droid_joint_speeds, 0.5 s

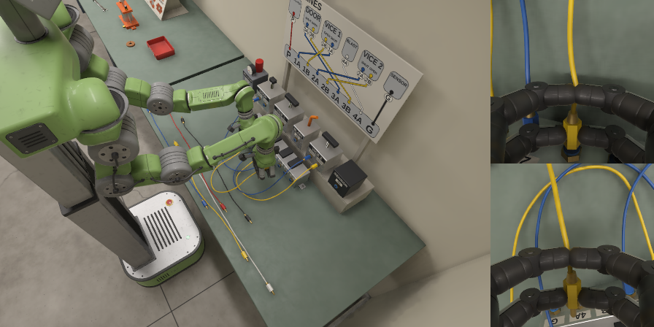R joints 14 -18 85 44 123 143 35, 483 -299 115, 0 0 -100, 26 97 0, 0, tips 18 -7 131, 18 4 130, -18 12 130, -18 -12 130. L joints -27 22 31 46 161 110 83, 550 -123 31, 0 -31 -95, 0 95 -31, 0, tips 19 7 131, 18 -4 130, -18 -11 129, -18 12 129. Torso joints 721. Base. Camera 115 -733 1049, 30 45 -84, 85 -53 2

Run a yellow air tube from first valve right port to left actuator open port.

[0.00, 0.02, -0.01, -0.01, 0.00, 0.00, 0.00, 1.00, 0.000, 0.000, 0.000, 0.000, 0.000, 0.000, 0.000, 0.000, 0.000, 0.000, 0.000, 0.000, 0.01, 0.09, -0.06, -0.07, 0.03, -0.04, 0.00, 1.00, 0.000, -0.001, -0.001, 0.000, 0.000, -0.002, 0.000, 0.001, -0.001, 0.000, 0.000, 0.000, 0.000, -0.001, 0.000, 0.000]
